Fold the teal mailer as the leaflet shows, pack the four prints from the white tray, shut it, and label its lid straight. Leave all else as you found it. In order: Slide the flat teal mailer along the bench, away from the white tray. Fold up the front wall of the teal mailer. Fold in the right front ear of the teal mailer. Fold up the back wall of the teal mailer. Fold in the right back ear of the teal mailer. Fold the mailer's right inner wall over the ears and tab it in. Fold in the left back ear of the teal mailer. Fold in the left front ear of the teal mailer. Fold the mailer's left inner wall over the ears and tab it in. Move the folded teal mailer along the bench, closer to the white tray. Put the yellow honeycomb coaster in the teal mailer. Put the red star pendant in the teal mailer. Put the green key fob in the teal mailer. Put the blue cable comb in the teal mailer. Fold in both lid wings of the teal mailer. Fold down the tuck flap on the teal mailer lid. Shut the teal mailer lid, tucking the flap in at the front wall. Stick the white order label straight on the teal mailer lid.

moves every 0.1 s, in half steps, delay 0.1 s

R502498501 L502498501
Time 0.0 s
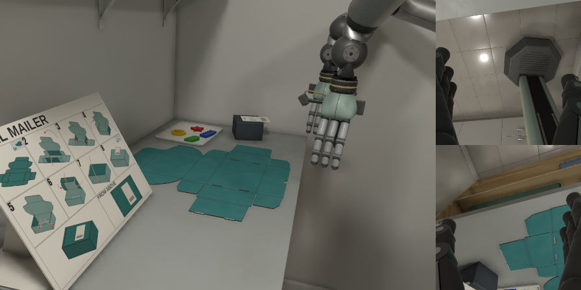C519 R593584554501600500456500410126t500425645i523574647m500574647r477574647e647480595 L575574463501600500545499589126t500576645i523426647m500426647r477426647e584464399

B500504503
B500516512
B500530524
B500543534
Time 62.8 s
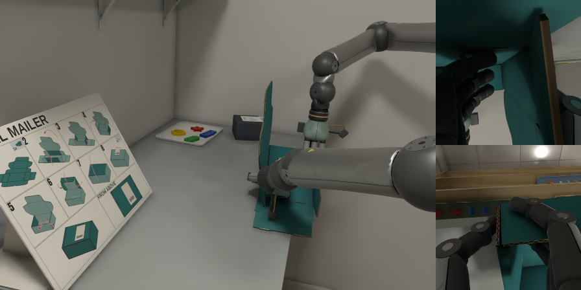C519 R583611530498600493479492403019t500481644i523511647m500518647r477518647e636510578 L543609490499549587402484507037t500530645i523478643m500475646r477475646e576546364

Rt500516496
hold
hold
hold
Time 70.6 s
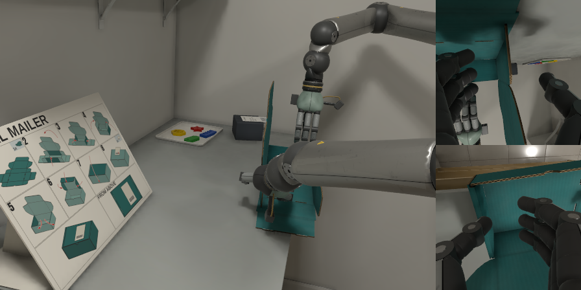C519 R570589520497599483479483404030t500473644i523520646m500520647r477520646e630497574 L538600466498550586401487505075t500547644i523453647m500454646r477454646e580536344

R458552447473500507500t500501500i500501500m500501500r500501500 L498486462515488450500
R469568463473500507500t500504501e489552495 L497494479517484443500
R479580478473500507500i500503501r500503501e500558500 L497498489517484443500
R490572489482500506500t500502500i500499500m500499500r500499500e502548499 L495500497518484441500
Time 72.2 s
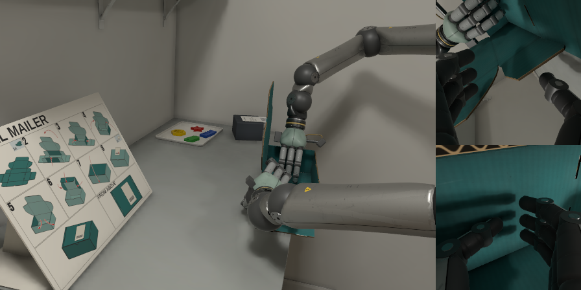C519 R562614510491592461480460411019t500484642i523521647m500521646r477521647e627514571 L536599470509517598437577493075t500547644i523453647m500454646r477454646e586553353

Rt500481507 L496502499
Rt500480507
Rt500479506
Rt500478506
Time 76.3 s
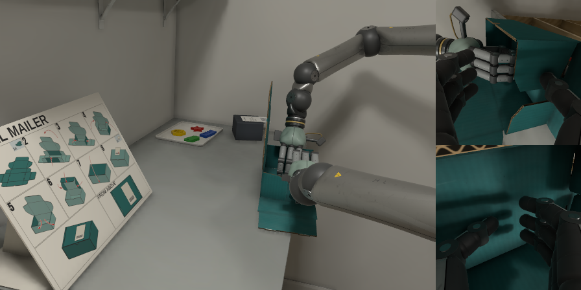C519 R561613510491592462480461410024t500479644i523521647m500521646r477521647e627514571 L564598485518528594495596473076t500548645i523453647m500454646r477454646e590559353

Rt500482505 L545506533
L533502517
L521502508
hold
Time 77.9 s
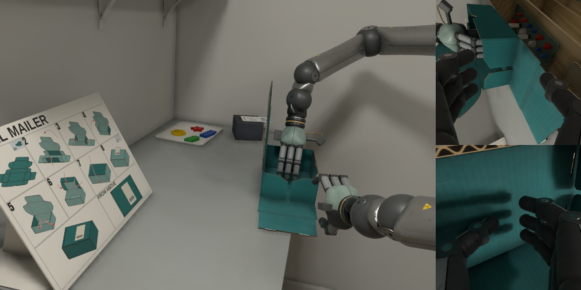C519 R561613510491592462480461410024t500479645i523521647m500521646r477521647e627514571 L573604447492537592502593463076t500548645i523453647m500454646r477454646e612545320

L465552484
L443524505500500500500
L447506511
L473500507
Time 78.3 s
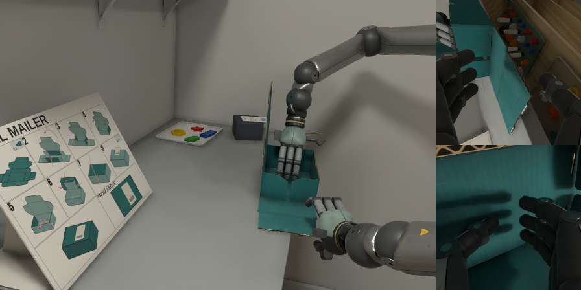C519 R561613510491592462480461410024t500479644i523521647m500521646r477521647e627514571 L564613445492537593503593463076t500548645i523453647m500454646r477454646e609548324

Rt500482504
hold
hold
hold
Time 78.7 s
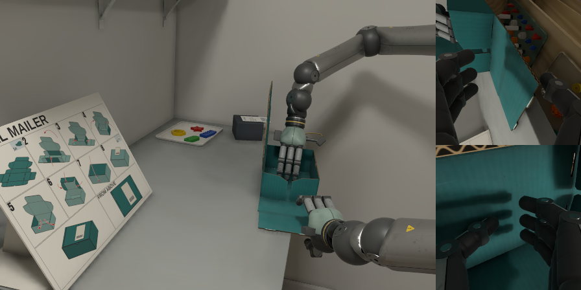C519 R561613510491592462480461410024t500479644i523521647m500521646r477521647e627514571 L563612445492537592503593463076t500548645i523453647m500454646r477454646e609548324

hold
L501502502
hold
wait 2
L499464502
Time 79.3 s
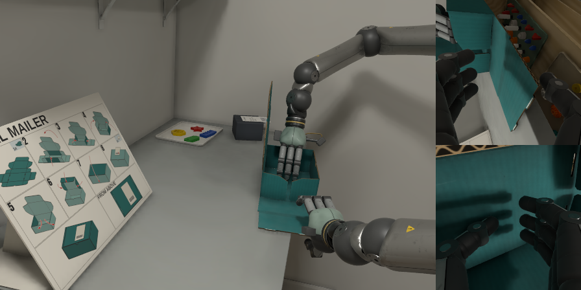C519 R561613510491592462480461410024t500479644i523521647m500521646r477521647e627514571 L563613445492537592503593463076t500548645i523453647m500454646r477454646e609549324

Rt500483505 L498428506
L499418510500502500500
L502420517500506500500
L503420526500512500500
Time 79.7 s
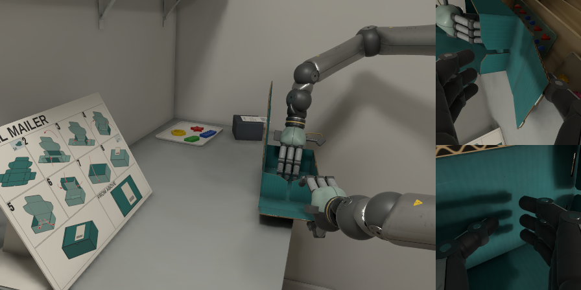C519 R561613510491592462480461410024t500479644i523521647m500521646r477521647e627514571 L563596448494538592502593463077t500549645i523453647m500454646r477454646e608542321

L505424535500518500500
L508430548500522500500
L509436558500522500500
L512446565500520500500t500498500e448508546
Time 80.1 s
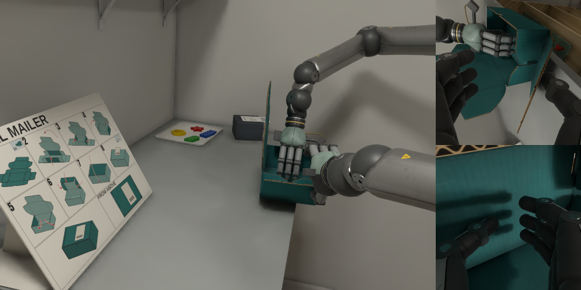C519 R561613510491592462480461410024t500479643i523521647m500521646r477521647e627514571 L565581457507538592497593462077t500549645i523453647m500454646r477454646e600542326

L512456570502518501500e449510553
L513466574501512498500
L516474579501508498500
L516488581500506500500t500498500
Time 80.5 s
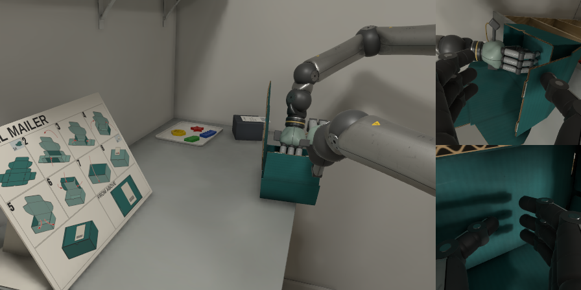C519 R561613510491592462480461410024t500479643i523521647m500521646r477521647e627514571 L569573473517537591493593463077t500548645i523453647m500454646r477454646e589545339

L516500581498502501500
L516516581493500502500
L515534574491498502500
L513552561491500502500
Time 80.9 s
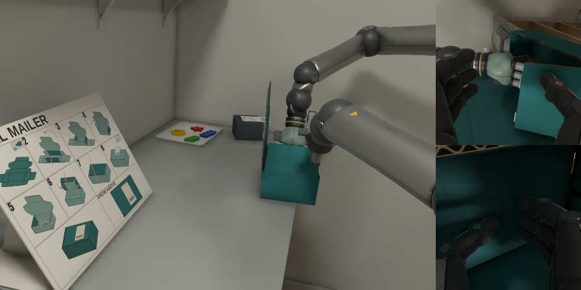C519 R561613510491592462480461410024t500479643i523521647m500521646r477521647e627514571 L572576490517542589492591459076t500548645i523453647m500454646r477454646e583550354

L509566544489500501500
L504556524
L500534506496500501500t500501500
L496496491500500500500t500502500e496492491
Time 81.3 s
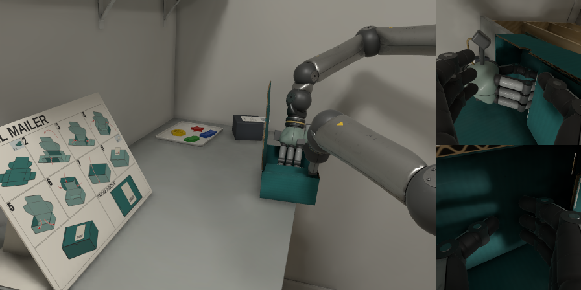C519 R561613510491592462480461410024t500480643i523521647m500521646r477521647e627514571 L573587497517547587491588454074t500545645i523453647m500454646r477454646e582554362

L495464478504498499500e498482475
L491450456509500498500t500503500e507478452
Rt500482505 L486450434511500499500t500503500
L482466419511500499500t500503500
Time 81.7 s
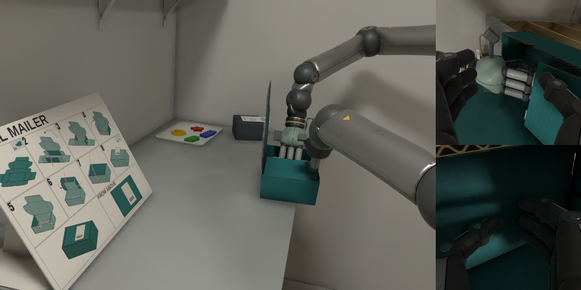C519 R561613510491592462480460410023t500480643i523521647m500521646r477521647e627514571 L572578488517542589492591459075t500546645i523453647m500454646r477454646e583550352

Rt500481505 L481484410509500498500t500503500
L481502402510500503500t500503500
L482514398510502509500
L473530408510502511500t500501500
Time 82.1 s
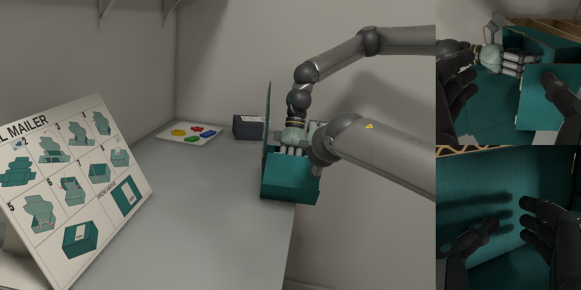C519 R561613510491592462480461410024t500480643i523521647m500521646r477521647e627514571 L568577467516536592489593465077t500549645i523453647m500454646r477454646e593544334

L463546422511500513500t500499500
L452562438510500515500
L452566456509502515500
L467544477
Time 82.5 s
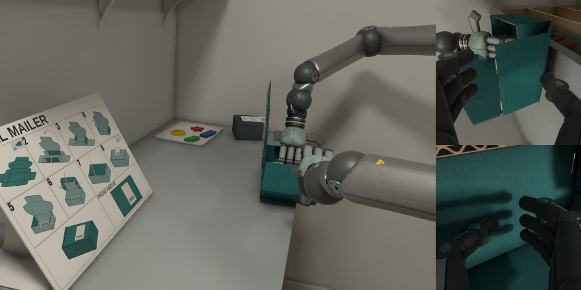C519 R561613510491592462480461410024t500479644i523521647m500521646r477521647e627514571 L558589452513531594479594473077t500549645i523453647m500454646r477454646e598544329

Rt500481506
L499502502
L501500502
Lt500493500i500509500m500510500r500510500
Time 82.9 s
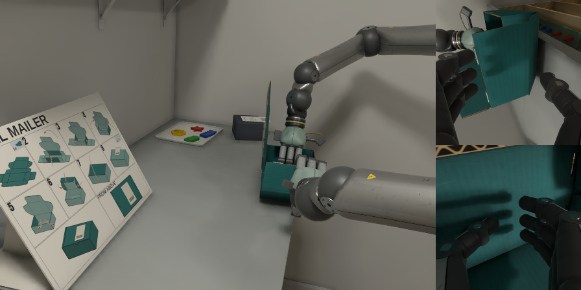C519 R561613510491592462480461410024t500479644i523521647m500521646r477521647e627514571 L557591452513530594478594473077t500548645i523453647m500454646r477454646e598544329

Rt500481505 Li500512501m500510501r500510501
Li500508502m500507502r500507502
Li500507502m500506502r500506502
Rt500481504 Lt500498500i500508502m500507502r500507502
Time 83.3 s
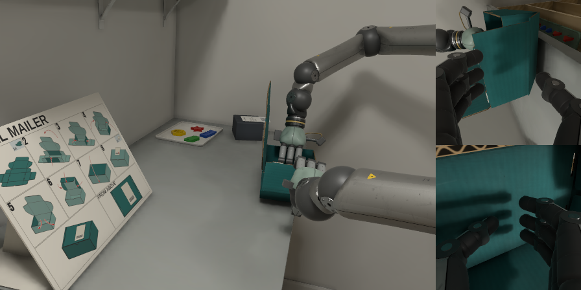C519 R561613510491592462480461410024t500479644i523521647m500521646r477521647e627514571 L557591452512530594478594473062t500542645i523463648m500463648r477463648e598544329

Li500509501m500509501r500508501
Li500510500m500509500r500509500
Li500511499m500510500r500510500
Li500511499m500510500r500510500
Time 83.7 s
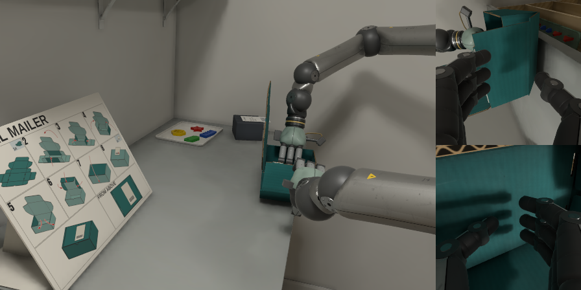C519 R561613510491592462480461410024t500479644i523521647m500521646r477521647e627514571 L557591452512530594478594473051t500541645i523474649m500473649r477473649e598544329

Li500510499m500510499r500510499
Rt500482504 Li500510499m500511499r500510499
Li500510498m500511498r500510498
Li500509498m500510498r500510498
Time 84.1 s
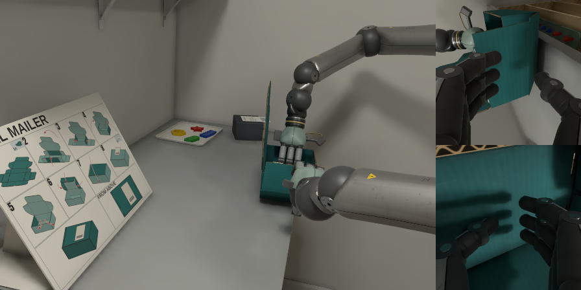C519 R561613510491592462480461410024t500479644i523521647m500521646r477521647e627514571 L557591452513530594478594473039t500541645i523486648m500485648r477484648e598544329

L495502503i500506499r500508499
L478512513501498504500
L464522526500494506500
L471522540
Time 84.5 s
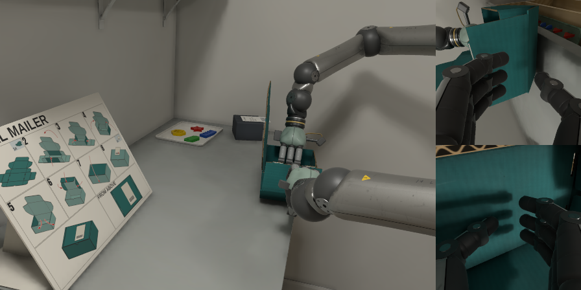C519 R561613510491592462480461410024t500479643i523521647m500521646r477521647e627514571 L552593454510530595476593473033t500541645i523492647m500491647r477492647e596547332

Rt500482505 L488514553499498502500e478518537
L501498558493496504500
L507484558484496504500
L511478561476494504500
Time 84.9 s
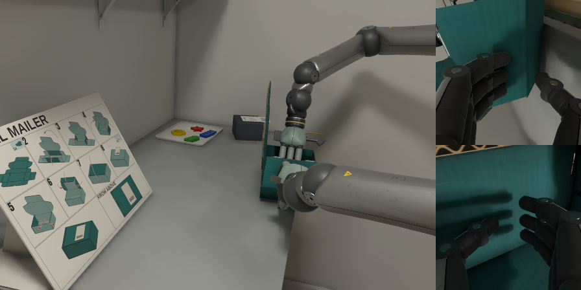C519 R561613510491592462480461410024t500479644i523521647m500521646r477521647e627514571 L551594466507536593475591467032t500541645i523492647m500492647r477492647e591549340

L512480563472494505500
L513488561466492503500
L516494558460492504500
L514504549453490506500
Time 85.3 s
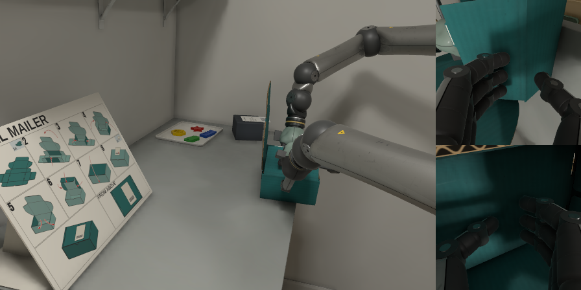C519 R561613510491592462480461410024t500479643i523521647m500521646r477521647e627514571 L554591479501558581475579444032t500541645i523492647m500492646r477492647e582547351

L512514539447490506500
L511522528447490506500i500499500e440458615
L510524523447490506500i500498501
Rt500482505 L511526522445490504500i500497501e456438643
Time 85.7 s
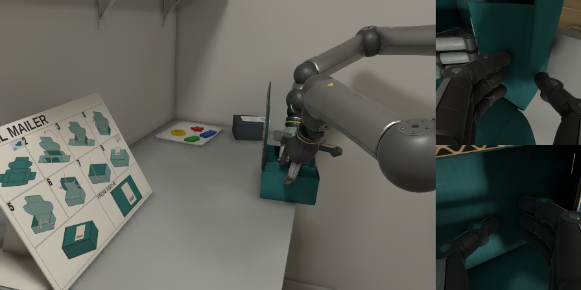C519 R561613510491592462480461410024t500479643i523521647m500521646r477521647e627514571 L557596486492585553477550416032t500541645i523492646m500492646r477492647e570539375

L509530519443490503500i500497502e465416654
L507534514449492503500i500499501e484416647
L506538510456492503500t500498500i500502501e503436629
L503540505467494501500t500496500i500505499e512456603
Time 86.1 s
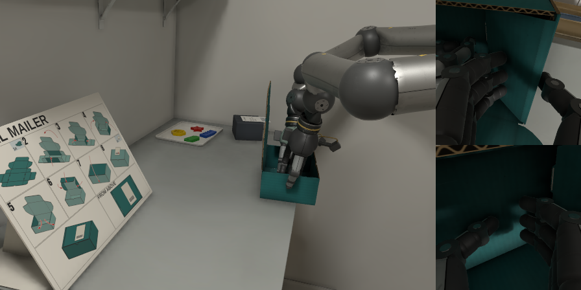C519 R561613510491592462480460410024t500480643i523521647m500521646r477521647e627514571 L559603489488598516482514403034t500543645i523489648m500492646r477492647e565522406

L502536501477496502500t500494500i500508497e514470572
Rt500482506 L500530494487498501500t500492500i500510496e509484537
L497522487t500491500i500508496e501492511
Rt500481506 L497514481e495494486
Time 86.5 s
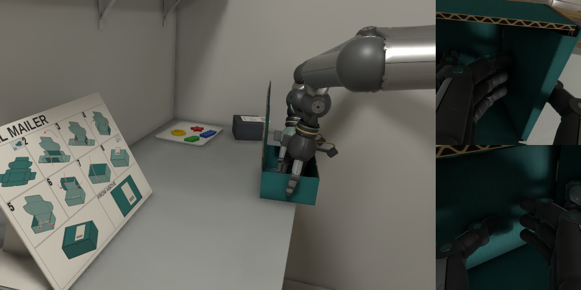C519 R561613510491592462480460410023t500480644i523521647m500521646r477521647e627514571 L558608488486599504484502401030t500539645i523497645m500492646r477492647e567517415

L498506477504500499500e491490473
Rt500480505 L497504472506502500500t500507500i500492503e489492464
L496504470507502498500t500508500i500492504e489490464
L497506474t500506500i500494503m500502500e494498478
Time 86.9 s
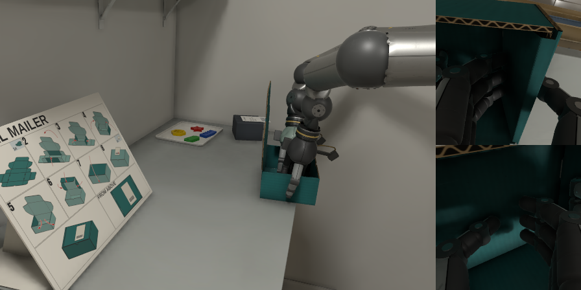C519 R561613510491592461480460410023t500481644i523521647m500521646r477521647e627514571 L558608485487599509484507402033t500539645i523487648m500489647r477489648e565515408

Rt500479505 Li500500502m500506499r500504498e498504491
Li500508498m500511497r500507496
Rt500478505 Lm500513496r500509496
Lt500490500i500495499m500504497r500502498
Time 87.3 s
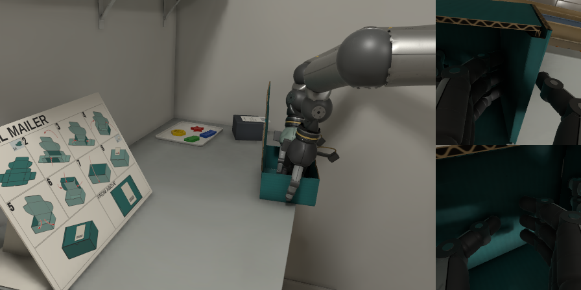C519 R561614509490592461480460411021t500482644i523521647m500521646r477521647e626514571 L558609483487599510483508402034t500541645i523488649m500490648r477491646e565515407

Rt500476505 Lt500485501i500494499m500499498r500498499
Rt500475504 Lt500477496m500497499r500496500
Lt500478496i500514495m500513494r500513494
Rt500475504 Lt500478495i500514495
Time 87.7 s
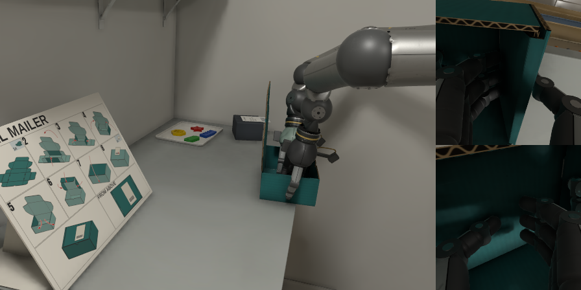C519 R561614509490591461480460411022t500481643i523521647m500521646r477521647e627515571 L558609483487599509484507402020t500524644i523484648m500487647r477488646e565515407

Rt500475505 Lt500480494i500514495
Rt500474505 Li500514495
Li500514494r500512495
Li500512495m500511495
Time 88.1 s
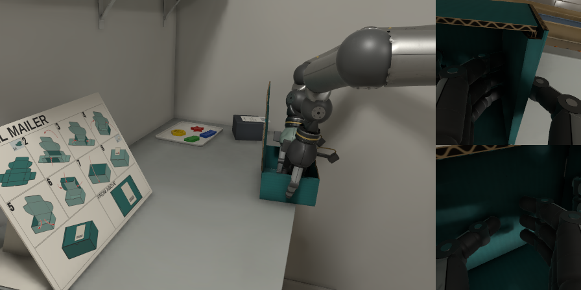C519 R561614509490591461480459411022t500481643i523521647m500521646r477521647e627515571 L558609482487599509484507402013t500522645i523490646m500491645r477492645e565515407

Rt500473505
Lt500483494m500508497
hold
Rt500473505
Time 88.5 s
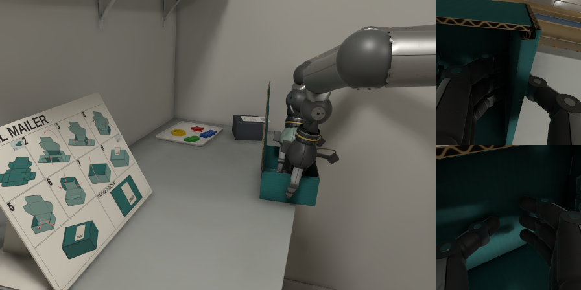C519 R561614509490591461480460411023t500481643i523521647m500521646r477521647e627515571 L557609482487599509484507402008t500519644i523494645m500494644r477494644e565515407

hold
hold
Rt500473505
hold
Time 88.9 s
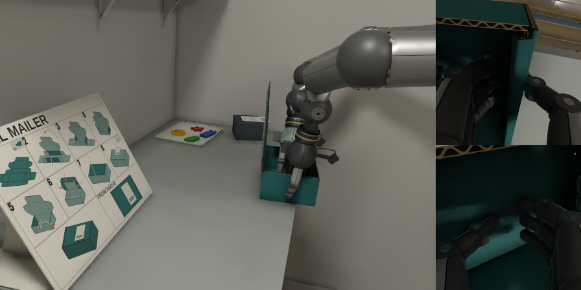C519 R561614509490591461480460411023t500480643i523521647m500521646r477521647e627515571 L557609482487599509484506402006t500518644i523495645m500495644r477495644e565515407

L503502505
Rt500472505 L501504502
L502508501
L501512498
L501516496
